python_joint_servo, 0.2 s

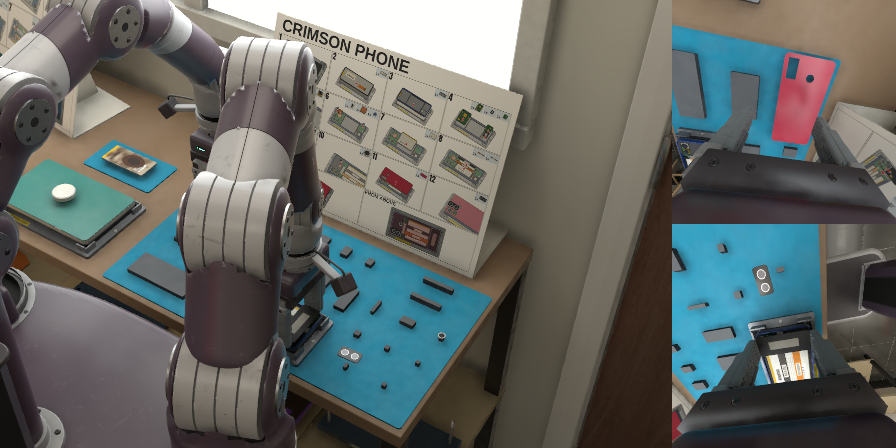R joints -22 25 33 105 0 17 -67, 370 -63 40, 0 0 -100, -100 1 0, 71. L joints -2 40 24 75 1 41 -90, 524 175 68, 0 -1 -100, 100 -2 0, 84. Torso joints 714. Base. Camera -397 -586 1066, 63 38 -67, 52 -85 1
right.servo_j([-0.389, 0.435, 0.575, 1.836, -0.004, 0.290, -1.164])
right.gripper.move(0.071)
left.servo_j([-0.027, 0.695, 0.419, 1.317, 0.011, 0.707, -1.574])
left.gripper.move(0.084)
torso.move(0.714)
base.move(0.000, 0.000, 0.000)

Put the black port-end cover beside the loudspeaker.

right.servo_j([-0.387, 0.439, 0.578, 1.834, -0.003, 0.285, -1.167])
right.gripper.move(0.066)
